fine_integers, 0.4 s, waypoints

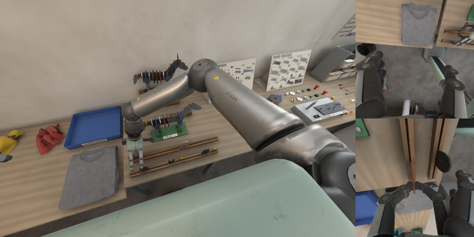R 421 136 108, -12 23 -96, -99 -2 12, 0, tips 0 -11 144, 23 89 139, 0 5 146, -23 86 141. L 340 446 460, 0 0 -100, 0 -100 0, 126, tips 0 76 145, 23 -74 147, 0 -74 147, -23 -74 147. Base. Head -16 53. Camera 126 -17 755, 57 -17 -80, -28 -96 0
42101,13624,10834,-21557,21434,3896,0,0,-1050,14418,2303,8853,13920,0,534,14608,-2303,8620,14109,33978,44635,45993,31395,6,-36,12610,0,7574,14486,2303,-7409,14653,0,-7409,14653,-2303,-7409,14653,0,0,0,-2814,9307

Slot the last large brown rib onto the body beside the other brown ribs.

43489,10931,16997,-18564,23553,3780,0,0,309,13749,2303,7764,14455,0,-1525,13419,-2303,8021,14409,33976,44655,45988,31400,4,-50,12610,0,7575,14486,2303,-7410,14652,0,-7410,14652,-2303,-7410,14652,-8,3,-2,-2788,9303
